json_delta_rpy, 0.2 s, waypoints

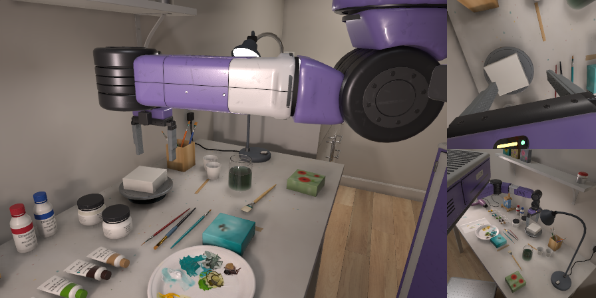R 574 -539 152, 0 1 -100, -74 67 1, 110. Camera 641 320 481, -30 -89 -35, -95 31 1

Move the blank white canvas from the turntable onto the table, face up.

{"arm": {"position": {"x": 24.0, "y": -18.7, "z": -31.6}, "rotation": {"roll": -0.4, "pitch": -0.5, "yaw": 6.0}}}
